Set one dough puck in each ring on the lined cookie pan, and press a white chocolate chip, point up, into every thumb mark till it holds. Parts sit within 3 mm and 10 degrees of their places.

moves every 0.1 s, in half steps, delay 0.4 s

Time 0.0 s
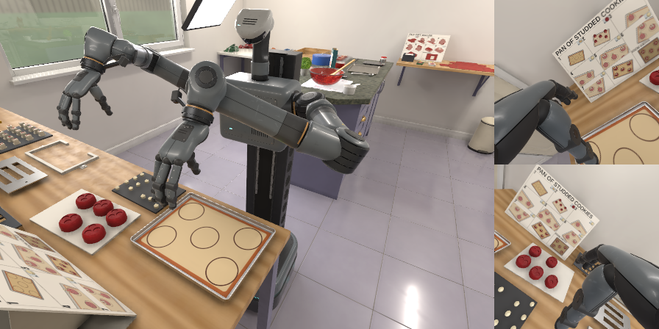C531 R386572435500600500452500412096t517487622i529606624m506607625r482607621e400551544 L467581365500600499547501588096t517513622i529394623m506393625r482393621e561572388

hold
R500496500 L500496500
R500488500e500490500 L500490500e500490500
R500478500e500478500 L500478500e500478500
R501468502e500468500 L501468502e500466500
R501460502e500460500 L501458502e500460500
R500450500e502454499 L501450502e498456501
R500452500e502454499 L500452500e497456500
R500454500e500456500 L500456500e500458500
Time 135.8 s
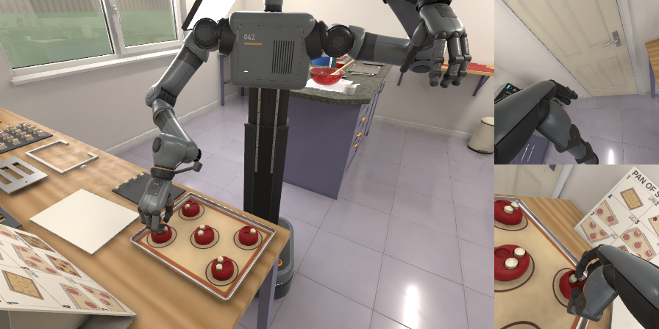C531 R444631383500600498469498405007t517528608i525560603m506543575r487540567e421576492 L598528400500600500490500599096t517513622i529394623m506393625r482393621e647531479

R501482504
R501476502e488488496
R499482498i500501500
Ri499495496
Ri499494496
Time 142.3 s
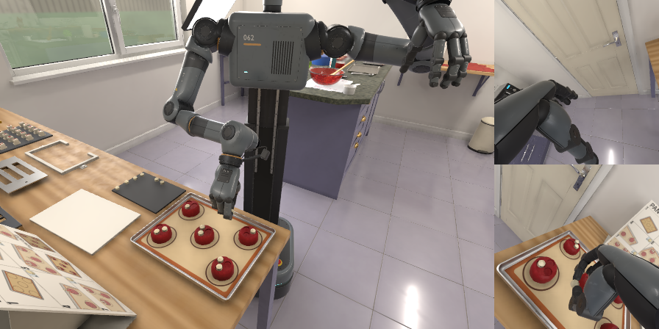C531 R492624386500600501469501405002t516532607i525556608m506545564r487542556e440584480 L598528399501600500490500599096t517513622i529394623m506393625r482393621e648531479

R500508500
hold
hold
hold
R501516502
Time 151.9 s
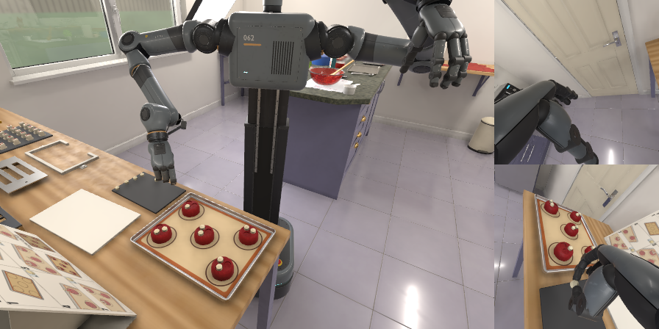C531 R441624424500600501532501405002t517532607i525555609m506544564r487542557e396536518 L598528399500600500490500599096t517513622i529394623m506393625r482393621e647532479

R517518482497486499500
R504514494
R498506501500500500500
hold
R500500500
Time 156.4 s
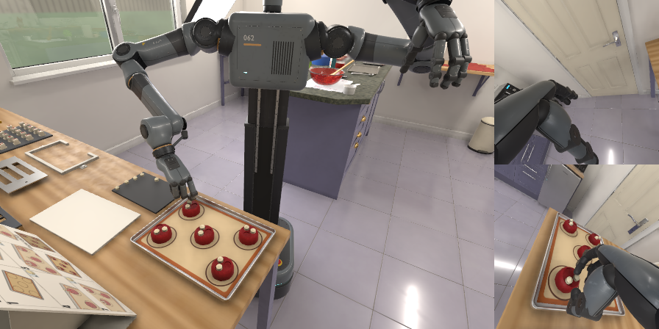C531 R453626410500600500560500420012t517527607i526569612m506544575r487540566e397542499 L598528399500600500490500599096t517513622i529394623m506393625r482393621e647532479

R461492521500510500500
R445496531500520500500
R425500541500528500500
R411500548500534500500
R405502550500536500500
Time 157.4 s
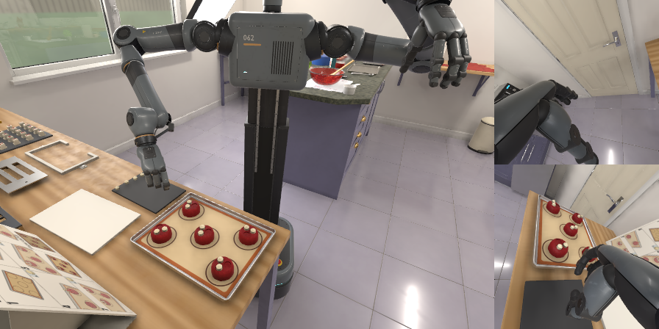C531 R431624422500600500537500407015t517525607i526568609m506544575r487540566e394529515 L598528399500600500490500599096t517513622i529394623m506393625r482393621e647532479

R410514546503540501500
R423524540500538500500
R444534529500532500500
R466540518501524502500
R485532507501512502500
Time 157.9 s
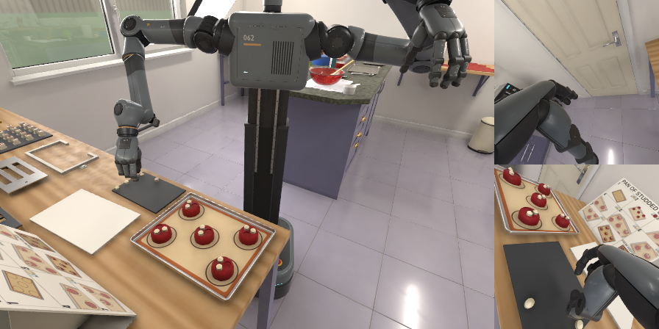C531 R406625435500600500503500400015t517525607i526568609m506544575r487540566e397523530 L598528399500600500490500599096t517513622i529394623m506393625r482393621e647532479

R496520501
R502510499500500500500
hold
hold
hold
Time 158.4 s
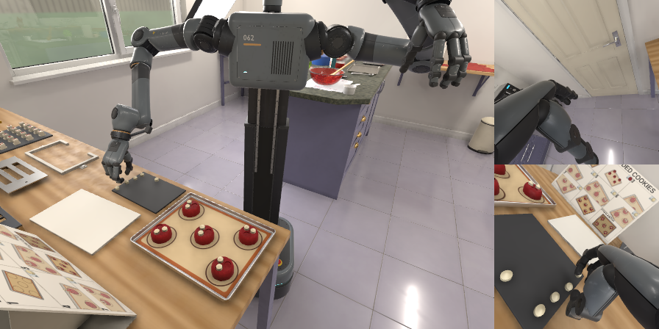C531 R393633442500600500478500402015t517525607i526568609m506544575r487540566e400534540 L598528399500600500490500599096t517513622i529394623m506393625r482393621e647532479

hold
R499508498t500502500i500498500
R498518494t500505500i499495500
R498520494
R499516498i499495500
R500508500i499495500
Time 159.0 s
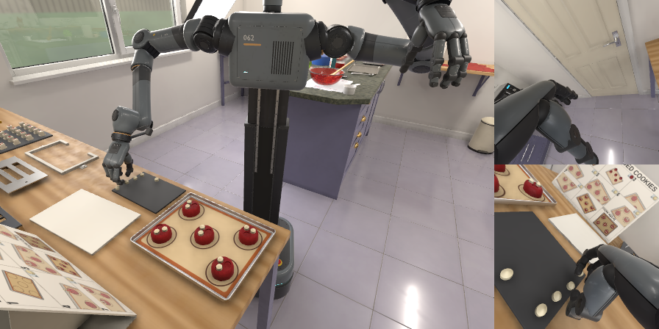C531 R393634442500600500478500402015t517525607i526568609m506544575r487540566e401535540 L598528399500600500490500599096t517513622i529394623m506393625r482393621e647532479

Rt500501500i500495500
Rt500502500i500495500
Rt500503500i500495500
Rt500503500i500495500
Rt500501499i500499499
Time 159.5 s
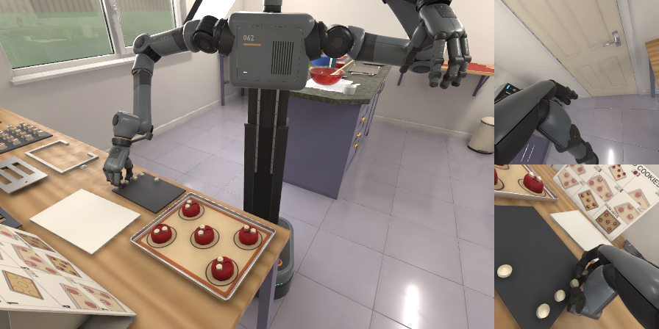C531 R392638441500600500478500402006t517530607i525561609m506544575r487540566e401539539 L598528399500600500490500599096t517513622i529394623m506393625r482393621e647532479

Rt501503498i500498497m500500498r500500498
Rt501505497i500496496m500500497r500500497
Rm500500497r500500497
Rt501506498i500494498m500500497r500500497
R500490500m500500497r500500497
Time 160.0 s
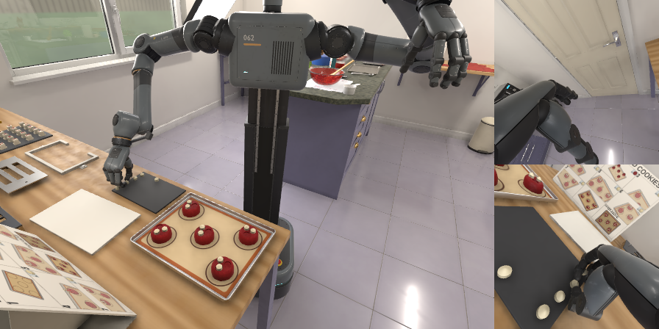C531 R393638441500600500478500402003t517531608i525556609m506544575r487540566e401539539 L598528399500600500490500599096t517513622i529394623m506393625r482393621e647532479

R502478499m500500497r500500497
R505462496500502500500m500500497r500500497
R513450489500504500500e491454499
R537448473500504500500m500500497r500501498e490466489
R561456455500504500500e491492480
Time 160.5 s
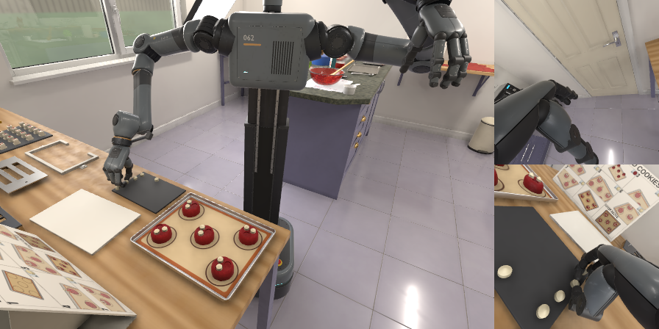C531 R392637441500600500478500402001t517532607i525556609m506544570r487540562e401538539 L598528399500600500490500599096t517513622i529394623m506393625r482393621e647532479

R573470440500504500500m500500497r500501498e494526468
R579484438502504499500e497548465
R581494438502504499500e501564458
R581498438500504500500m500501499r500501499
R581498438500504500500
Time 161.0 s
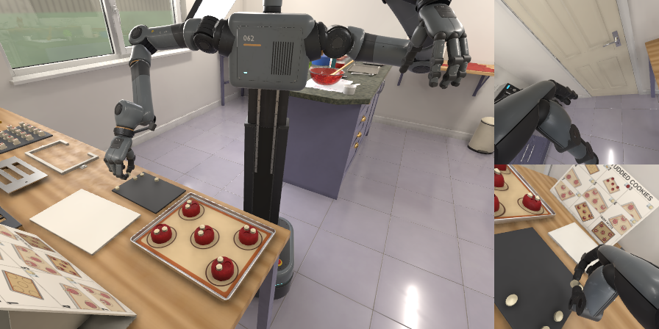C531 R400626436500600500475500403001t517532607i525556609m506544566r487541558e399532537 L598528399500600500490500599096t517513622i529394623m506393625r482393621e647532479

R581498440500504500500
R581498440500504500500
R581500438500504500500
R581500438498504501500
R581500438498504501500
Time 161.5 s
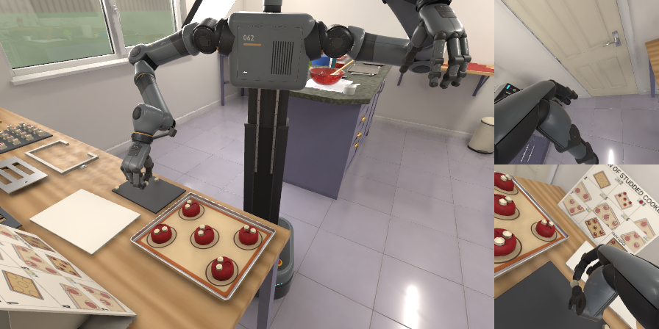C531 R421624419500600500471500404002t517532607i525556609m506545563r486542556e400549524 L598528399501600500490500599096t517513622i529394623m506393625r482393621e647532479

R581500440500504500500e542546423
R581498440500504500500e545538420
R581498438500504500500e552534422
R579500440499504498500e557530424
R577500441499504498500e559522428
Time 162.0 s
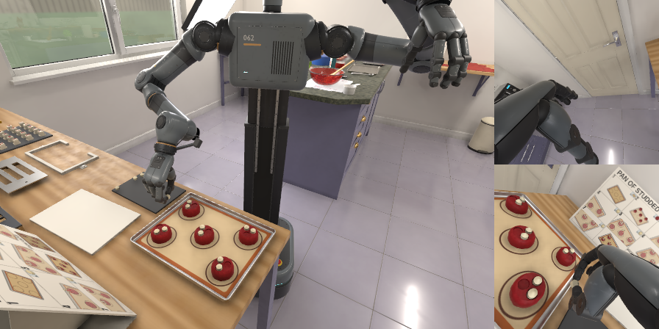C531 R443624402500600500467500406002t517532607i525556609m506545563r486543556e409568506 L598528399501600500490500599096t517513622i529394623m506393625r482393621e647532479

R572500445500504500500e558516433
R561506455498504501500e551510445
R544514469
R522514482
R506512494
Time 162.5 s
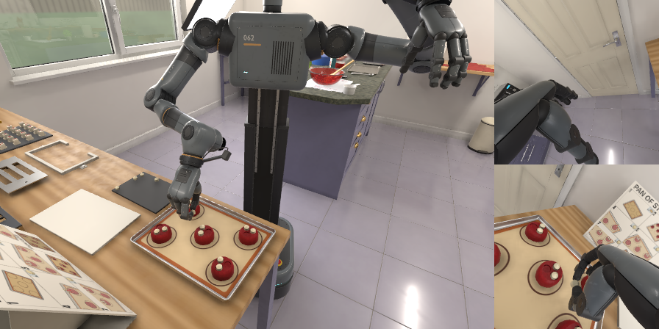C531 R465624386500600501463501407002t517532607i525556609m506545563r486543556e424576485 L598528399500600500490500599096t517513622i529394623m506393625r482393621e647532479

R498510501
hold
hold
hold
R499510503
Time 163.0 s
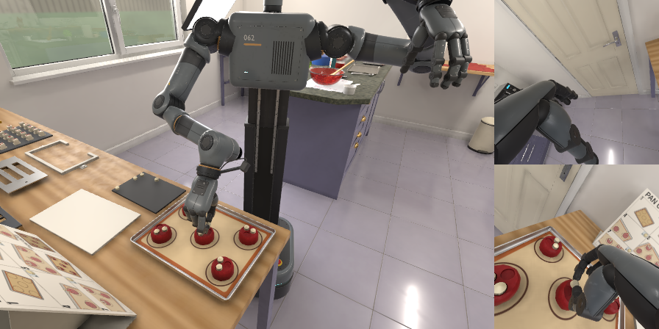C531 R475626378500600500461500408002t517532607i525556609m506545563r486543556e432578476 L598528399500600500490500599096t517513622i529394623m506393625r482393621e648532479

R497522505
R497524505
R499518503
R501512502
R503508501
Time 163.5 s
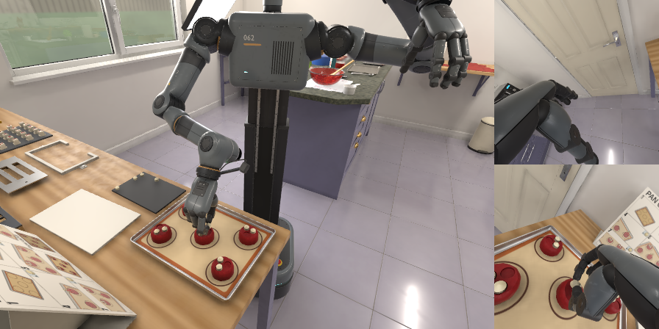C531 R474628378500600500461500408002t517532607i525556609m506545563r486543556e432578476 L598528399500600500490500599096t517513622i529394623m506393625r482393621e647532479

hold
hold
hold
Rt501503499i500497498
R500498500t500501500i500499500
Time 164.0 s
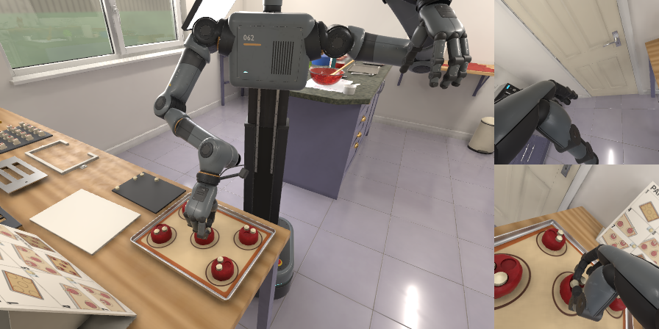C531 R474632379500600500461500408002t517532607i525556609m506545563r486543556e433579478 L598528399500600500490500599096t517513622i529394623m506393625r482393621e647532479

Rt500499500i500501500
R498496501500502500500t500498500i500502500
R499486503t500497500i500502500
R502478506t500497500i500503500
R502480514t501497500i501507500m500499504r500499504
R503488522t501499500m500500506r500499505
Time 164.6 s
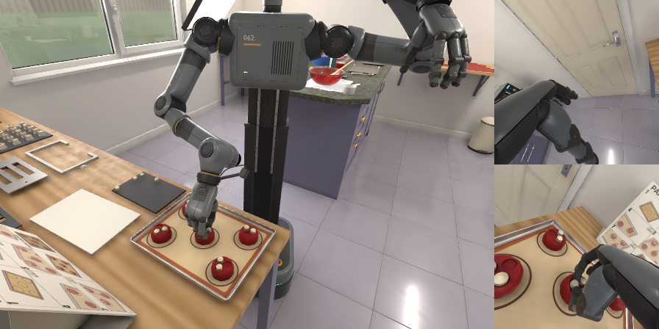C531 R474632379500600500461500408004t516531607i525557609m506545563r486543556e433579478 L598528399500600500490500599096t517513622i529394623m506393625r482393621e647532479

R502498518m500500506r500499505
R499506511t500501500i500501500m500500506r500499506
R499514504m500500505r500499505
R498522501m500500504r500499504
R496532499e499500498
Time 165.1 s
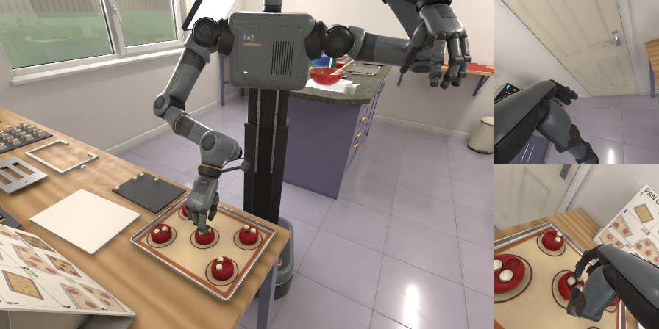C531 R475628382500600500461500408011t517527607i526564609m506544568r487541560e432580479 L598528399500600500490500599096t517513622i529394623m506393625r482393621e647532479

R496540499
R494538502i500503504
Ri500505506
R498520507i500507509
R501508508i500509510
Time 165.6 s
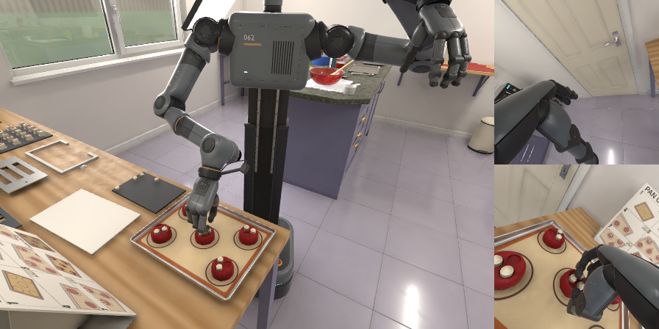C531 R475631382500600498461498408008t517528607i525561604m506544574r487540566e432580480 L598528400500600500490500599096t517513622i529394623m506393625r482393621e647532479

R503498510i501510510
R502492508i501509508
R501484504i501508506
R500478500
R499482498i500500499
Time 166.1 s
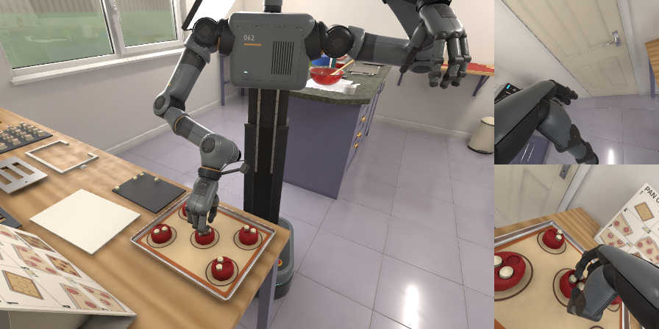C531 R475630382500600498461498408009t517528607i525562607m506544574r487540566e431580480 L598528400500600500490500599096t517513622i529394623m506393625r482393621e647532479

R500492500i500495496
Ri500495496
hold
R498498501t500497500i500502499
R491496505
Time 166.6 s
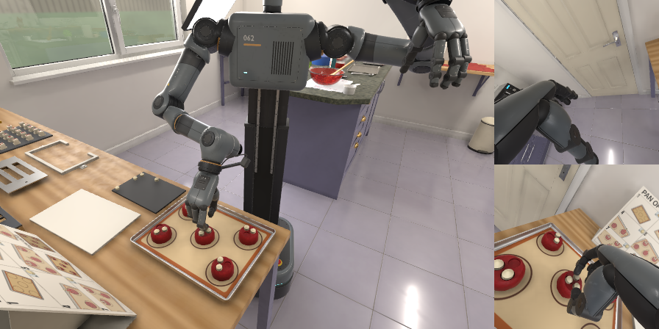C531 R475626383500600500461500408012t517528607i526569613m506544574r487540566e431579480 L598528399500600500490500599096t517513622i529394623m506393625r482393621e647532479

R478492511
R463494523500504500500
R445498533500508500500e466490537
R429498540500510500500
R417500548502510499500
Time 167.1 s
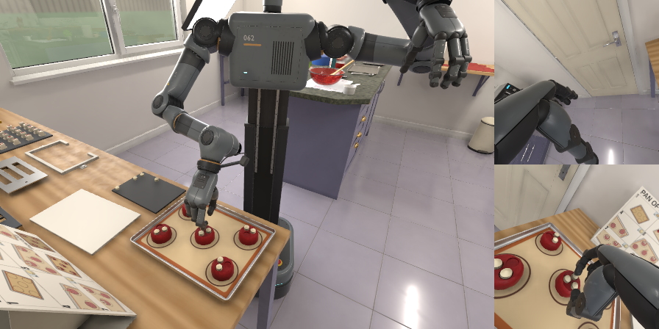C531 R474625384500600500461500408014t517526607i526568609m506544574r487540566e430579480 L598528399500600500490500599096t517513622i529394623m506393625r482393621e647532479

R410500553502508499500
R409500551500508500500
R409500551500508500500e453466568
R410500553500506500500e454458566
R411500550501504502500e459454566
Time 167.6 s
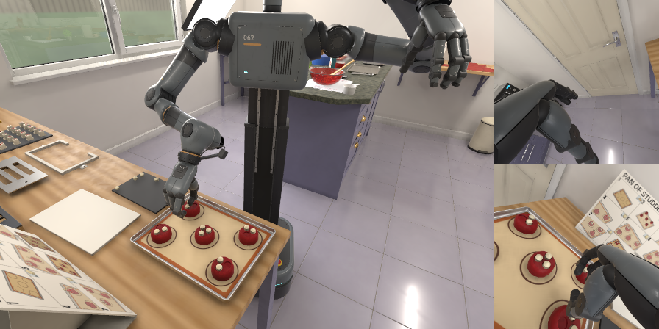C531 R456624394500600500454500411015t517525607i526568609m506544574r487540566e421577492 L598528399500600500490500599096t517513622i529394623m506393625r482393621e647532479

R409502551501504502500e466452564
R409502551500504500500e470448562
R412502552500504500500e474444561
R412500552500504500500
R410500553
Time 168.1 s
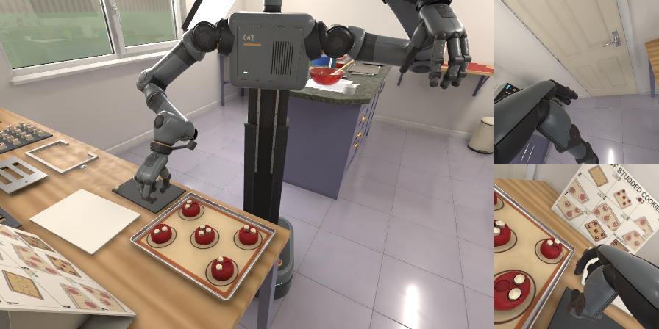C531 R432624408500600500449500414015t517525607i526568609m506544574r487540566e409567511 L598528399500600500490500599096t517513622i529394623m506393625r482393621e647532479

R410502553500502500500
R411506550
R418514546501502502500
R427524541e499476523
R449534529500502500500e502494512
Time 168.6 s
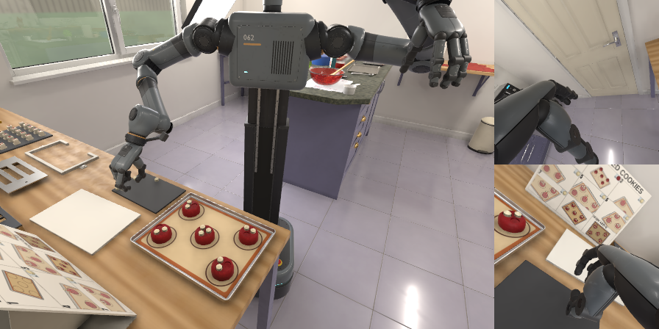C531 R408624422500600500447500415015t517525607i526568609m506544574r487540566e402552527 L598528399500600500490500599096t517513622i529394623m506393625r482393621e647532479

R470538518
R486530509
R496520501
R500510500
hold
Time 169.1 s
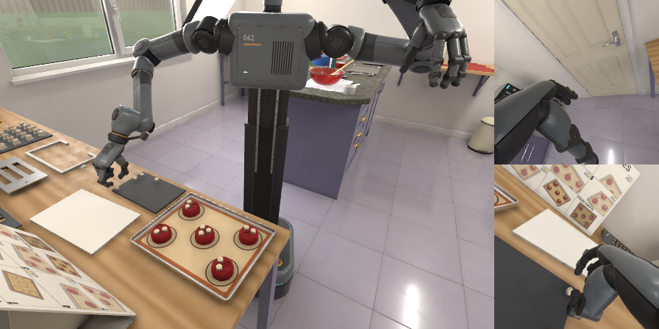C531 R389630433501600500446500416015t517525607i526568609m506544574r487540566e401543535 L598528399500600500490500599096t517513622i529394623m506393625r482393621e647532479

hold
hold
R497508499t500505501i499495500
R497518497
R497518497t500504500i499495500
R499514498i499495500
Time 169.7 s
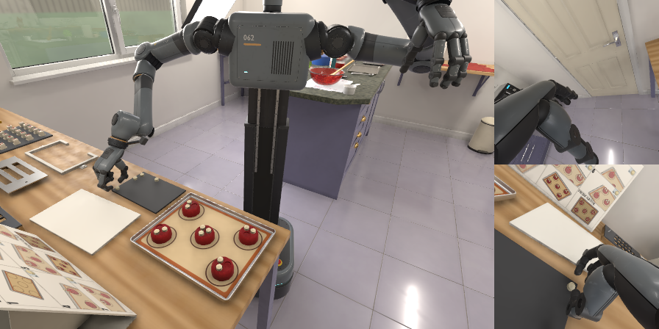C531 R388634433500600500446500416015t517525607i526568609m506544574r487540566e402546536 L598528399500600500490500599096t517513622i529394623m506393625r482393621e647532479

R500508500i499495500
Rt500501500i499494500
Rt500502500i499494500
Rt500504500i499494500
Rt500501499i500498498
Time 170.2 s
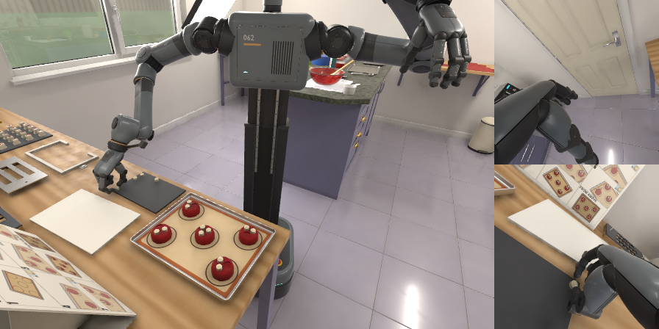C531 R388638433500600500446500416006t517530608i525562609m506544574r487540566e403549535 L598528399500600500490500599096t517513622i529394623m506393625r482393621e647532479

Rt501503498i500497497m500500498r500501498
Rt502506497i500496496m500500497r500500497
Rm500500497r500500497
Rt501507498i499494497m500500497r500500497
R500498500m500500497r500500497
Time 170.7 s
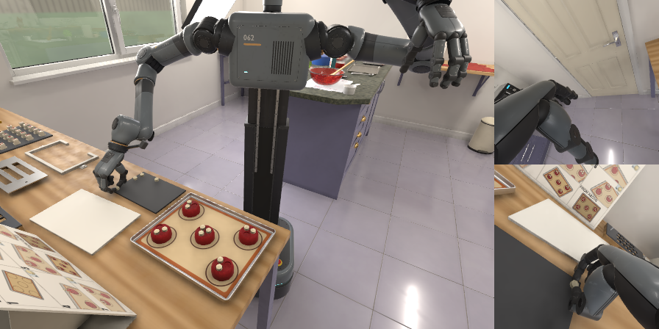C531 R388638433500600500446500416003t517531608i525556610m506544574r487540566e403550535 L598528399500600500490500599096t517513622i529394623m506393625r482393621e647532479

R500490500m500500497r500500497
R500478500m500500497r500500497
R507462496500498500500
R515448489m500500497r500501498
R538446469500496500500
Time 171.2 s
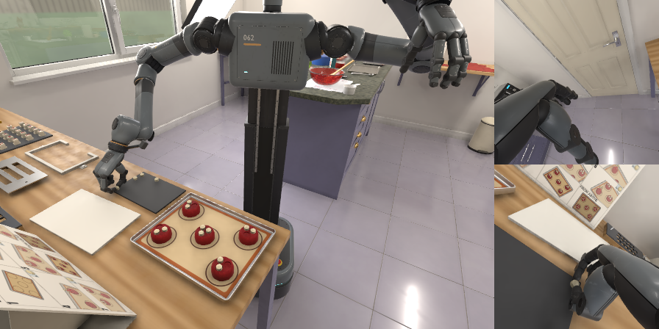C531 R388638433500600500446500416002t517532607i525556609m506544570r487540562e403550535 L598528399500600500490500599096t517513622i529394623m506393625r482393621e647532479

R562456450502494499500m500500497r500501498
R575472440502494499500
R580486436500494500500e500538448
R581494433500494500500m500501499r500501499
R581498433500494500500
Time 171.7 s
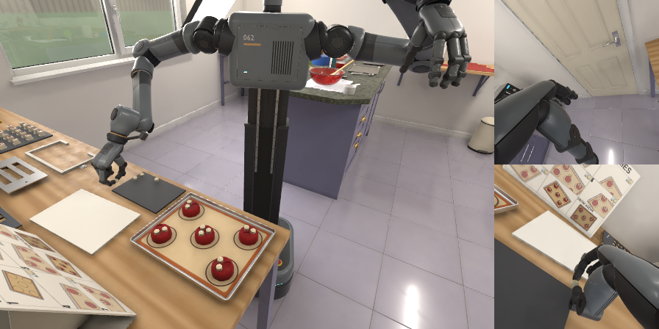C531 R392627430500600500447500415001t516532607i525556609m506544565r487541558e401543534 L598528399500600500490500599096t517513622i529394623m506393625r482393621e647532479

R582500435500494500500
R582500435500494500500
R582498435500494500500
R582498435500494500500
R580500436498494501500
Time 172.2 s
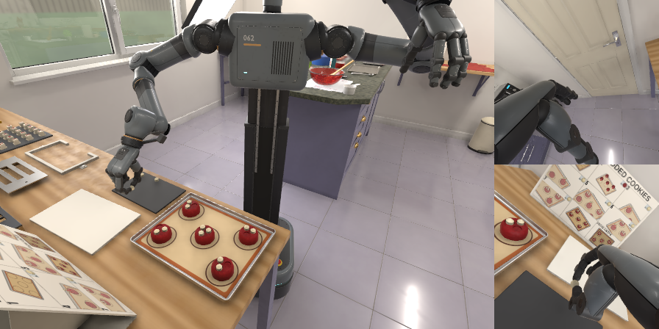C531 R413623413500600500452501412002t516532607i525556609m506545563r486542556e401554520 L598528399501600500490500599096t517513622i529394623m506393625r482393621e647532479

R582500435498494501500e537530427
R582500435500494500500
R580498436499494498500
R580500436499494498500
R582500435500494500500
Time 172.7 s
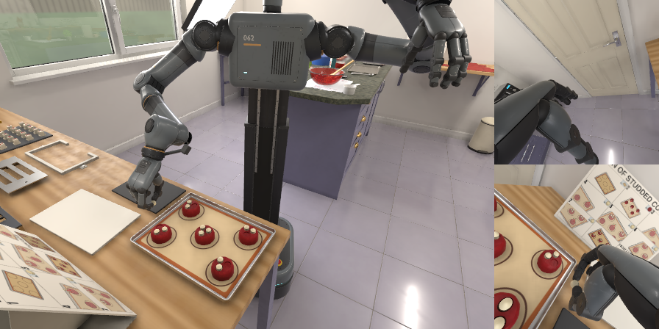C531 R435623395500600500457500410002t516532607i525556609m506545563r486543556e410568501 L598528399501600500490500599096t517513622i529394623m506393625r482393621e647532479

R582498435500494500500
R582498435498494501500
R581500438498494501500e560494432
R581500438497494499500e562488433
R578498436499494498500e567486436
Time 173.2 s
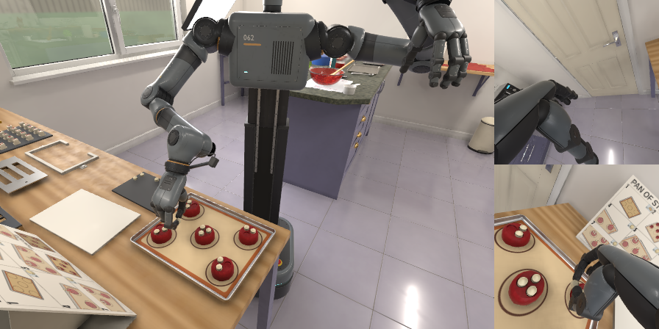C531 R457624377500600501462501408002t516532607i525556609m506545563r486543556e423573480 L598528399501600500490500599096t517513622i529394623m506393625r482393621e648532479

R575500440500496500500e574484442
R560508453498496501500e562484457
R544514467497496499500
R520518485
R505514496
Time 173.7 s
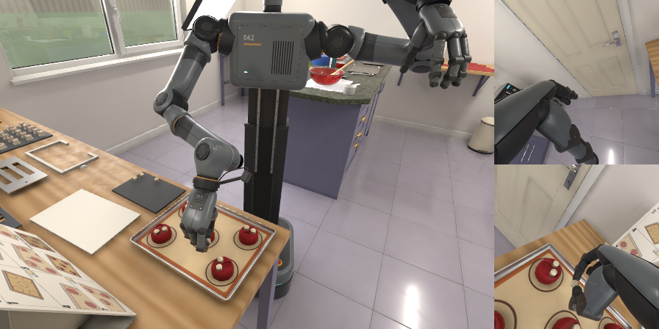C531 R478623360500600501467501406002t516532607i525556609m506545563r486543556e440572461 L598528399501600500490500599096t517513622i529394623m506393625r482393621e647532479

R498510501
R498504501
hold
hold
R502510499
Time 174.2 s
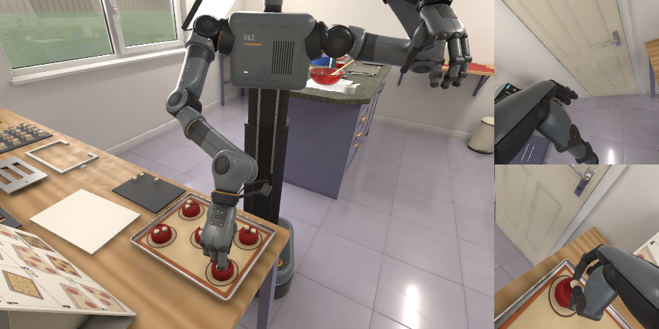C531 R488627352500600500469500405002t516532607i525556609m506545563r486543556e452569454 L598528399500600500490500599096t517513622i529394623m506393625r482393621e647532479

R502518499
R503520501
R503518501
R501514502
R498508501
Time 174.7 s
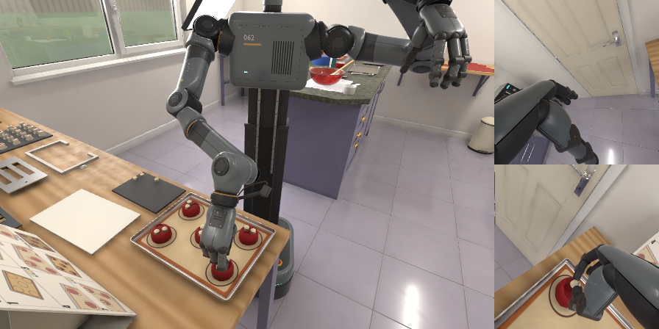C531 R488628352500600500469500405002t516532607i525556609m506545563r486543556e452569454 L598528399500600500490500599096t517513622i529394623m506393625r482393621e647532479

hold
hold
Rt503506497
hold
Rt502505498i500495497
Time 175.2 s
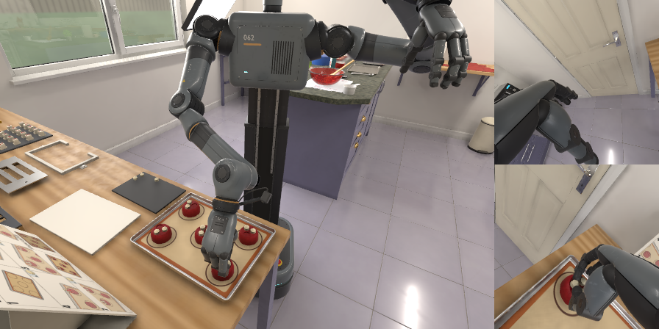C531 R489632352500600500469500405002t516532607i525556609m506545563r486543556e454570455 L598528399500600500490500599096t517513622i529394623m506393625r482393621e647531479

R501500502t500502499i500498499
Rt499500500i500501500
R500498500t499499500i500501500
R500496500t500498500i500502500
R500486500t500497500i500503500
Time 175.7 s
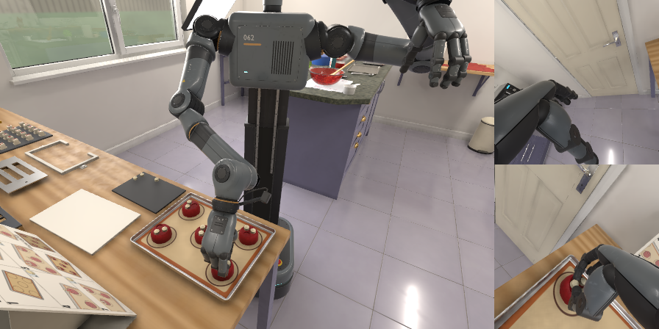C531 R489632352500600500469500405003t517532607i525556609m506545563r486543556e454570455 L598528399500600500490500599096t517513622i529394623m506393625r482393621e647532479

R499478504t501494500i501507500m500499502r500499502
R501480515t501497500m500499506r500499505
R504488524t501500500m500498507r500498506
R502496520m500499507r500498506
R499504511m500500506r500499505
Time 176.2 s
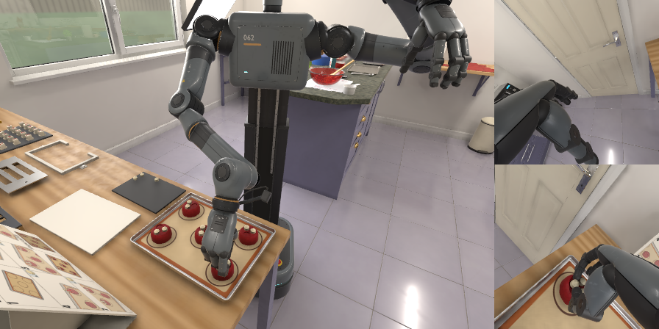C531 R489631352500600500469500405006t516529607i525559609m506545563r486543556e453570455 L598528399500600500490500599096t517513622i529394623m506393625r482393621e647532479

R499514503r500500504
R499524498
R497532499m500500501
R494538500
R494538500i500504504
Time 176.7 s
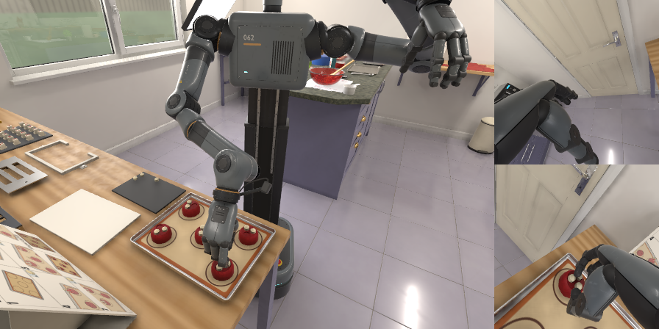C531 R489628356500600500469500405010t517527607i526565609m506543572r487540564e450572457 L598528399500600500490500599096t517513622i529394623m506393625r482393621e647532479

Ri500506506
R497520505i501508508
R499508509i501510510
R501498508i501510509e491496499
R502492506i501510508e492494496
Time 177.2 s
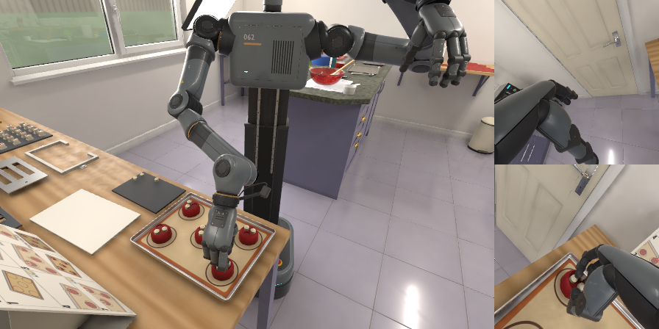C531 R489631355501600498469498405007t517528607i525560603m506543575r487540566e451572457 L598528400500600500490500599096t517513622i529394623m506393625r482393621e647531479

R501484502i501508506
R500476500503500501500
R502480499i500498498
Ri500494496
Ri500495496
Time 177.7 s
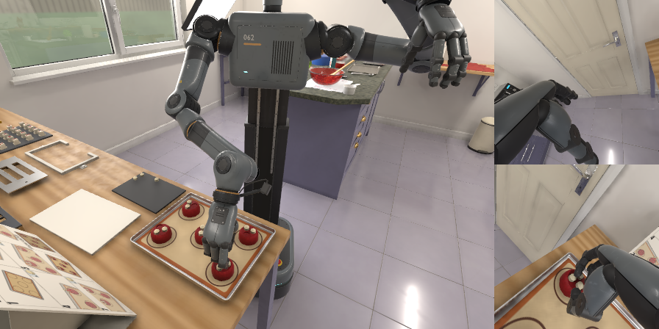C531 R489629356501600499469499405010t517528607i526565610m506543575r487540566e449572457 L598528400500600500490500599096t517513622i529394623m506393625r482393621e647532479

Ri500497498
R496500501t500497500i500502499
R489496506
R477492512500502500500
R459492524500512500500
